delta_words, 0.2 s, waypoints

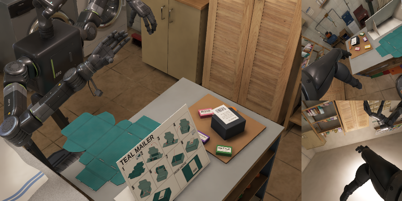R -119 862 1287, 73 -64 -25, 32 0 95, 96, tips 15 -36 106, 21 129 107, 4 131 108, -13 131 105, -31 125 83. L -61 1023 1690, 0 100 0, -82 0 58, 96, tips 15 12 123, 21 -106 124, 4 -106 125, -13 -107 122, -28 -104 102. Base. Camera 2279, -1 66 75, 100 1 0

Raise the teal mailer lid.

R right 9 down 63 near 73 tipaway 32 cw 3 tipleft 13t500500500m500500500r500500499l500500499 L right 0 B500500500
